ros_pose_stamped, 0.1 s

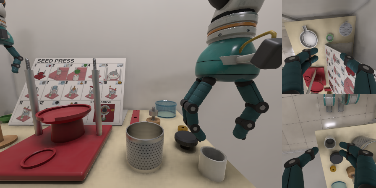R 376 -116 88, -1 0 -100, 0 100 0, 54, tips 0 -36 145, 12 35 146, -12 35 146. L 554 554 211, -1 0 -100, 100 -6 -1, 57, tips 0 38 146, 12 -36 147, -12 -36 147. Base. Head 4 9. Camera 185 7 183, 98 8 -16, 8 -100 0
right_pose: {position: {x: 0.3760, y: -0.1165, z: 0.0880}, orientation: {x: 0.000, y: -1.000, z: 0.002, w: 0.004}}
right_gripper: {position: 0.0538}
right_thumb: {thumb_x: 0.0000, thumb_y: -0.0363, thumb_z: 0.1453}
right_index: {index_x: 0.0115, index_y: 0.0346, index_z: 0.1463}
right_middle: {middle_x: -0.0115, middle_y: 0.0346, middle_z: 0.1463}
left_pose: {position: {x: 0.5544, y: 0.5536, z: 0.2110}, orientation: {x: -0.727, y: -0.686, z: 0.005, w: 0.006}}
left_gripper: {position: 0.0570}
left_thumb: {thumb_x: 0.0000, thumb_y: 0.0379, thumb_z: 0.1458}
left_index: {index_x: 0.0115, index_y: -0.0363, index_z: 0.1468}
left_middle: {middle_x: -0.0115, middle_y: -0.0363, middle_z: 0.1467}
base: {forward: 0.0000, left: 0.0000, turn_left: 0.000}
head: {pan: 0.077, tilt: 0.164}

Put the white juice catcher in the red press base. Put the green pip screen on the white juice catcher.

right_pose: {position: {x: 0.3759, y: -0.1167, z: 0.0878}, orientation: {x: 0.000, y: -1.000, z: 0.002, w: 0.003}}
right_gripper: {position: 0.0543}
right_thumb: {thumb_x: 0.0000, thumb_y: -0.0366, thumb_z: 0.1451}
right_index: {index_x: 0.0115, index_y: 0.0348, index_z: 0.1462}
right_middle: {middle_x: -0.0115, middle_y: 0.0348, middle_z: 0.1462}
left_pose: {position: {x: 0.5550, y: 0.5596, z: 0.1610}, orientation: {x: -0.718, y: -0.696, z: 0.001, w: 0.003}}
left_gripper: {position: 0.0578}
left_thumb: {thumb_x: 0.0000, thumb_y: 0.0379, thumb_z: 0.1460}
left_index: {index_x: 0.0115, index_y: -0.0366, index_z: 0.1468}
left_middle: {middle_x: -0.0115, middle_y: -0.0366, middle_z: 0.1468}
base: {forward: -0.0001, left: 0.0001, turn_left: 0.000}
